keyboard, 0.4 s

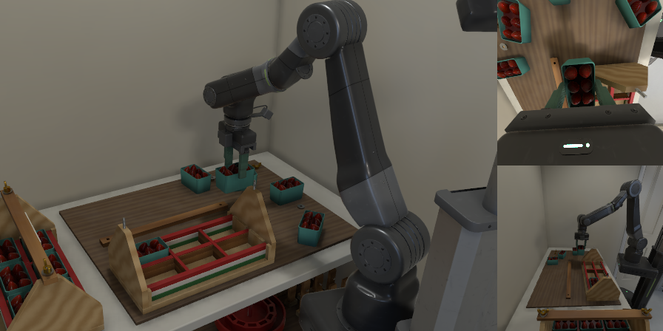R -1 648 1260, 0 100 0, 57 0 -82, 55. Base. Camera 834, 2 45 89, 100 -5 0

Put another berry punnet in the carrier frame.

> a51 r27 s75 x5
